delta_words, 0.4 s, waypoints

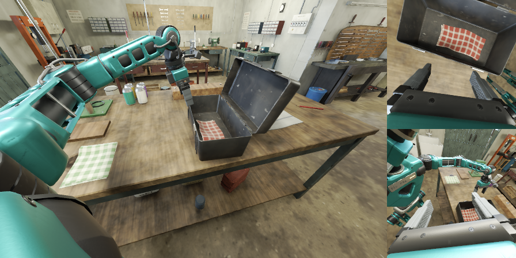R 240 -45 167, -86 47 18, -2 -39 92, 94. L -31 221 511, 23 96 14, 30 7 -95, 94. Camera 439, 0 61 79, 100 0 0

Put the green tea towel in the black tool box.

R right 0 L left 142 down 15 near 32 tipnear 1 tipleft 2 close 4
